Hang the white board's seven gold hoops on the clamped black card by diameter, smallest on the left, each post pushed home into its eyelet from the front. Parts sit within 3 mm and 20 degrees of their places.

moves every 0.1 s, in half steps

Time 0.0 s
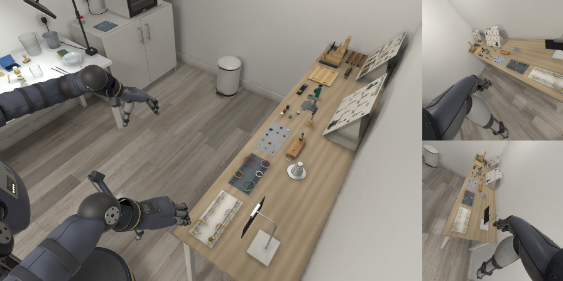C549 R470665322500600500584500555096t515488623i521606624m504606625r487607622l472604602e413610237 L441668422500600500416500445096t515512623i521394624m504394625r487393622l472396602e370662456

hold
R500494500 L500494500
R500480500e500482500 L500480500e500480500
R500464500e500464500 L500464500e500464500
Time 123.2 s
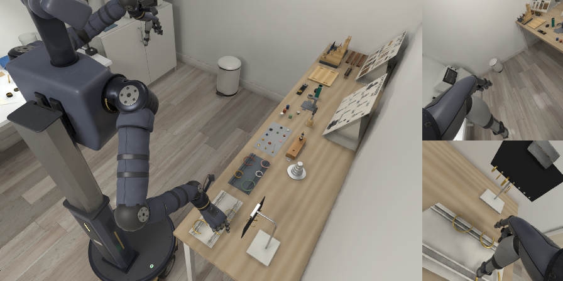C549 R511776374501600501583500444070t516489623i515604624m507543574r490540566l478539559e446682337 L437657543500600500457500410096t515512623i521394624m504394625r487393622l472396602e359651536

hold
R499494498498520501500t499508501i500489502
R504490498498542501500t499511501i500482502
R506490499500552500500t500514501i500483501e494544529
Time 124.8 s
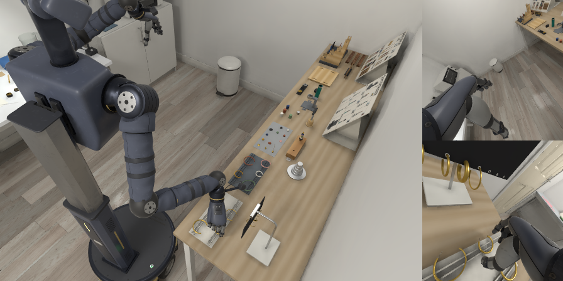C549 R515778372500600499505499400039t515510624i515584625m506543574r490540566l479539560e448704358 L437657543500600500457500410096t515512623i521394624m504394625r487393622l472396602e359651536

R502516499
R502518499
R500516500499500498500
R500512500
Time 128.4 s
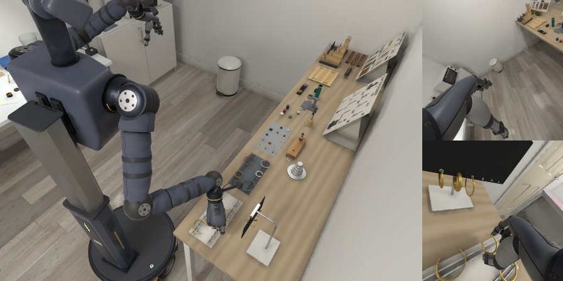C549 R516774371510599506509505401028t515517624i515575625m506544565r490542558l478541552e443700353 L437658543500600500457500410096t515512623i521394624m504394625r487393622l472396602e359651536

R502474490529486462500e441446450
R506476488529486462500
R512478488529486462500
R514478487529486462500
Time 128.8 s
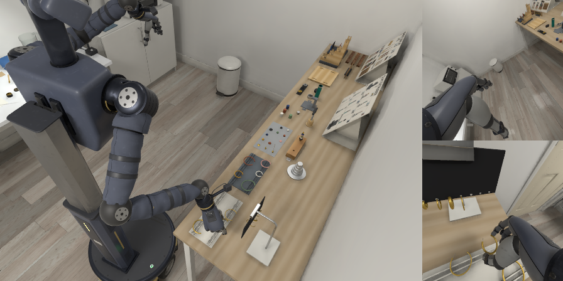C549 R518768370535589528523521405028t515517624i515575625m506544565r490542558l478541552e430690345 L437657543500600500457500410096t515512623i521394624m504394625r487393622l472396602e359651536

R516478486529486462500
R516480483529486462500
R516482483529484462500
R518482483529484462500
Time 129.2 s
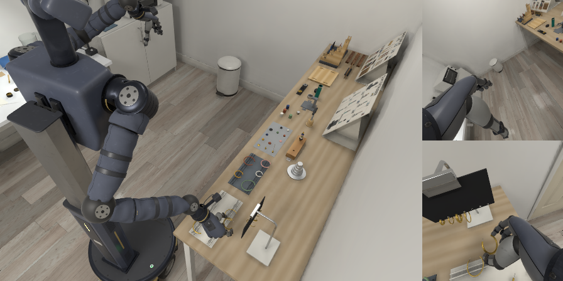C549 R522764368551572548539530413028t515517624i515575625m506544565r490542558l478541552e419685344 L437657543500600500457500410096t515512623i521394624m504394625r487393622l472396602e359651536

R521484483529486462500
R524488484529486462500
R524490484529486462500
R524490484529486464500e520528515
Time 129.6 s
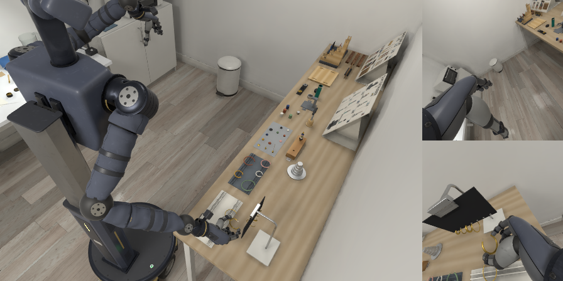C549 R528759365561539569559534427028t515517624i515575625m506544565r490542558l478541552e417689348 L437657543500600500457500410096t515512623i521394624m504394625r487393622l472396602e359651536

R524492486529486462500e537528509
R527494487529488462500e552534511
R528496489526488466500e560536516
R524496491518490476500e551528514
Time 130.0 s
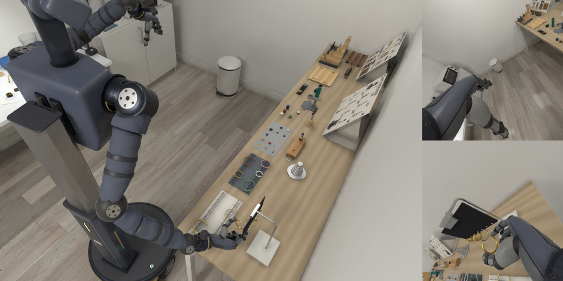C549 R533756363560507580575530441028t515517624i515575625m506544565r490542558l478541552e428695350 L437657543500600500457500410096t515512623i521394624m504394625r487393622l472396602e359651536

R521496492510496489500e534516506
R515498495e520506500
R507500497
hold
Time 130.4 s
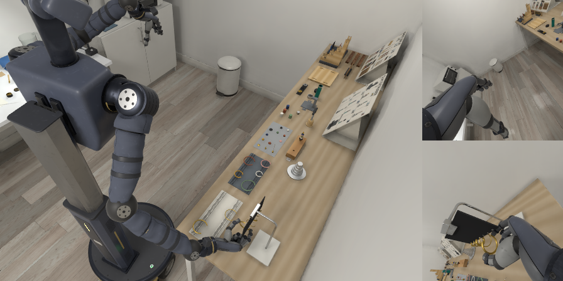C549 R537756361559501581577528444028t515517624i515575625m506544565r490542558l478541552e433697351 L437657543500600500457500410096t515512623i521394624m504394625r487393622l472396602e359651536

hold
hold
hold
R500500500499500498500
Rt502507499r499501499
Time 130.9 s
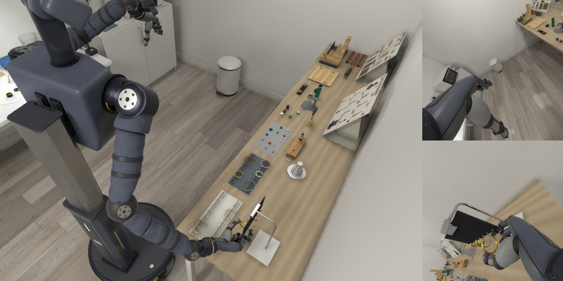C549 R537756361559501581578528443028t515517624i515575625m506544565r490542558l478541552e433698351 L437657543500600500457500410096t515512623i521394624m504394625r487393622l472396602e359651536

hold
hold
R502498499
hold
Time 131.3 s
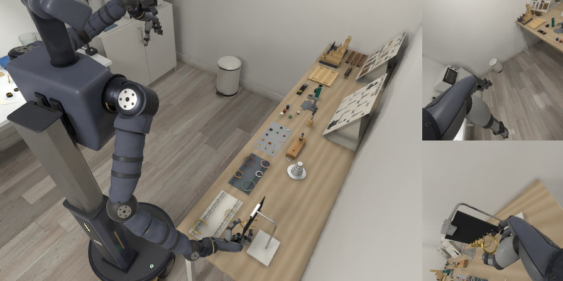C549 R537756361559501581578528443028t516517624i515575625m506544565r490542557l478542552e433698351 L437657543500600500457500410096t515512623i521394624m504394625r487393622l472396602e359651536

R504498498
R504500498
R504500498t499507499
R504500498
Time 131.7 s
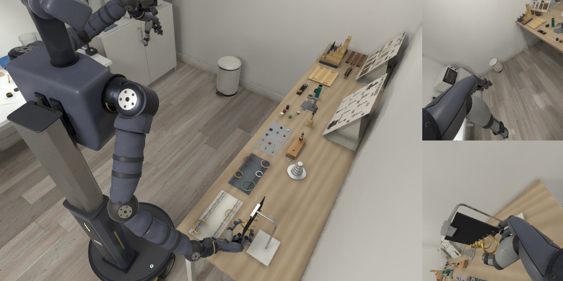C549 R538756361559501581578528443028t516517624i515575625m506544565r490542557l478542552e434698351 L437657543500600500457500410096t515512623i521394624m504394625r487393622l472396602e359651536

hold
hold
hold
R503500496
R506500495
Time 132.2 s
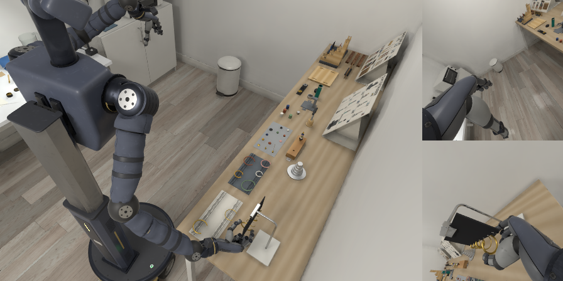C549 R538756360559501581578528443028t515517624i515575625m506544565r490542557l478542552e435698351 L437657543500600500457500410096t515512623i521394624m504394625r487393622l472396602e359651536

R508500494
R508500494
R506500495
R504500498
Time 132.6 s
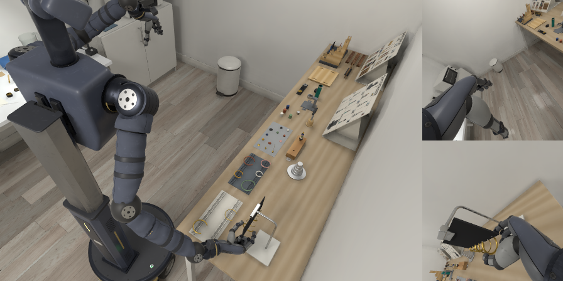C549 R540756359559500581578528443028t515517624i515575625m506544565r490542557l478542552e437698351 L437657543500600500457500410096t515512623i521394624m504394625r487393622l472396602e359651536

R502500499
hold
hold
R498500501
hold
Rt502508499
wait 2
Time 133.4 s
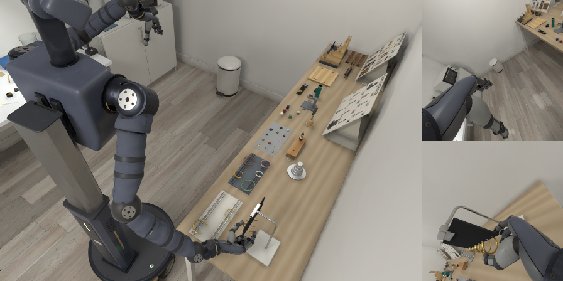C549 R540756359559501581578528443029t515517624i515576625m506544565r490542557l478542552e437698351 L437657543500600500457500410096t515512623i521394624m504394625r487393622l472396602e359651536

R499500498t500504500i500497500
Rt499500500i500499500
R498500496t499498500i500501500
R496500495498500501500t500497500i500503500
R491498491494502507500t500496500i500504500
R485498487491506513500t500493500i500508500m500500502r500500502l500499502
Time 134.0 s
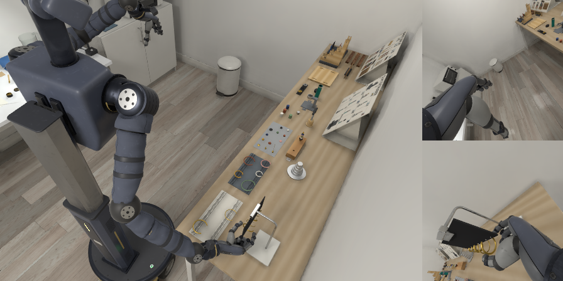C549 R539756358559503580577528442033t515513624i515578625m506544565r490542557l478542552e435696349 L437657543500600500457500410096t515512623i521394624m504394625r487393622l472396602e359651536

R480498490483512526500t500492500i500509500m500499505r500498503l500498503
R475500494475516536500i500507500m500499507r501497504l500499502
R475502507472516540500m500500506r501498504l501498503
R479506521472516540500m500500505r500498503l501498503
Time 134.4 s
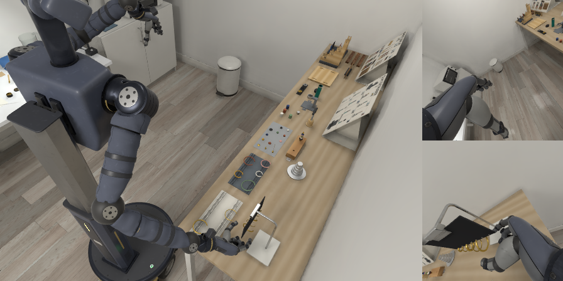C549 R534757357563530571562535430044t515506624i515587625m506543571r490540561l478540555e425688345 L437657543500600500457500410096t515512623i521394624m504394625r487393622l472396602e359651536

R482510533471516542500r500500502
R486514540471516542500r500500502l500500502
R489516547470518540500e516508501
R492518553470518540500r500500502e536522505
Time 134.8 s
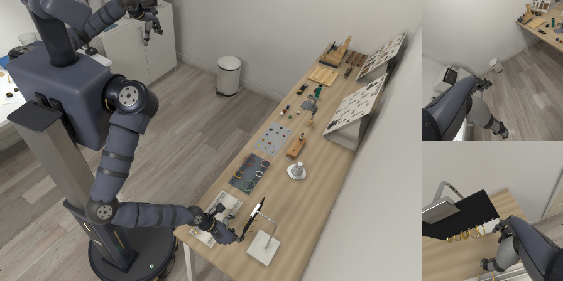C549 R530761365557563553541534416045t515505624i515587625m506543574r491539564l479538558e423686344 L437657543500600500457500410096t515512623i521394624m504394625r487393622l472396602e359651536

R494518558471516542500l500500501
R496522562471516542500r500501501l500500501
R498524561471518542500
R499526558471518542500
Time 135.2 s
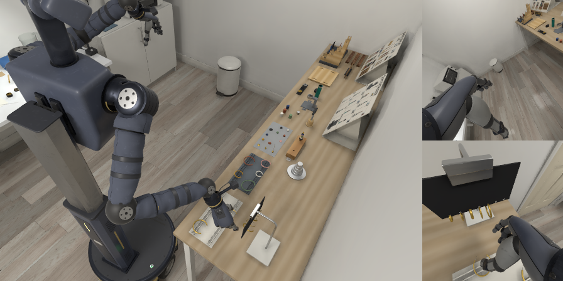C549 R528766376539587531520525405045t515505624i515587625m506543574r491540565l478538559e436696349 L437657543500600500457500410096t515512623i521394624m504394625r487393622l472396602e359651536

R501528555471516542500
R503530549471516542500e601548565
R504530542470516540500e599540570
R505530535473516537500e588532574
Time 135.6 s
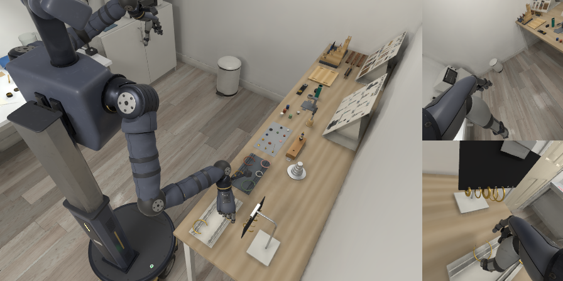C549 R527773386512599508503507400045t515505624i515587625m506543574r491540566l478538559e456706362 L437657543500600500457500410096t515512623i521394624m504394625r487393622l472396602e359651536

R506528522481512526500
R502522510491506513500
R499512503
hold
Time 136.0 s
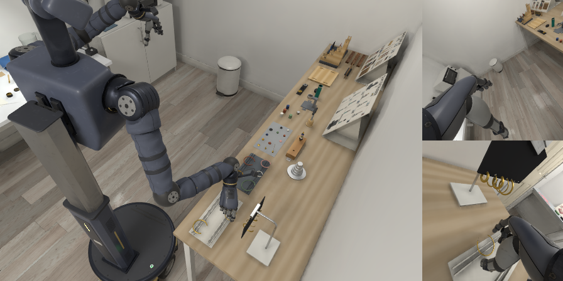C549 R528777389500600498497498400045t515505624i515587625m506543574r491540566l478538559e464709370 L437657543500600500457500410096t515512623i521394624m504394625r487393622l472396602e359651536

hold
hold
hold
hold
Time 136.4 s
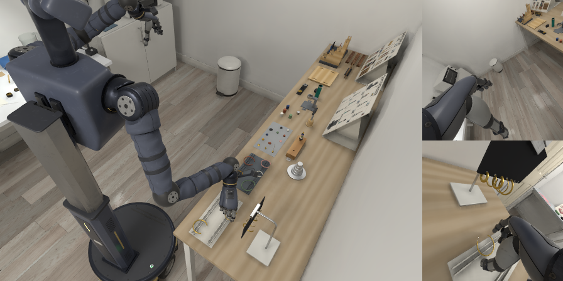C549 R527777389500600499497499400045t515505624i515587625m506543574r491540566l478538559e464709370 L437657543500600500457500410096t515512623i521394624m504394625r487393622l472396602e359651536

R500510500
R500520500
R500520500
R500516500
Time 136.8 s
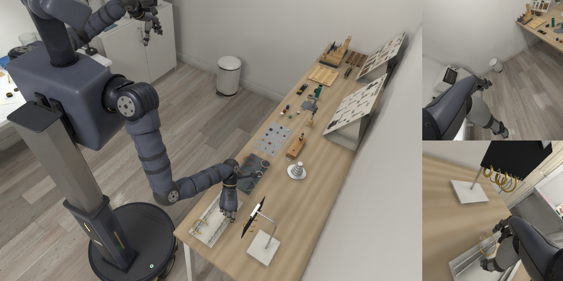C549 R528780389500600499497499400045t515505624i515587625m506543574r491540566l478538559e465710372 L437657543500600500457500410096t515512623i521394624m504394625r487393622l472396602e359651536

R500512500
R500508500
R500504500
R500502500
